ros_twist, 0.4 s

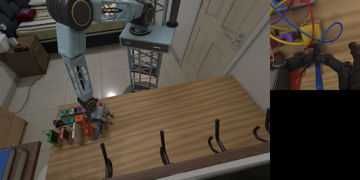R 627 -160 101, 0 1 -100, -25 97 1, 0, tips 0 -10 157, 30 96 176, 0 6 159, -30 98 175. Camera 904 253 1016, -54 -21 -81, -31 95 -4

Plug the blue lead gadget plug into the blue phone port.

twist: {linear: {x: -0.018, y: -0.011, z: 0.160}, angular: {x: 0.00, y: 0.00, z: 0.00}}
gripper: {position: 0.000}
thumb: {thumb_x: 0.000, thumb_y: 0.000, thumb_z: 0.000}
index: {index_x: 0.000, index_y: 0.000, index_z: 0.000}
middle: {middle_x: 0.000, middle_y: 0.000, middle_z: 0.000}
ring: {ring_x: 0.000, ring_y: 0.000, ring_z: 0.000}
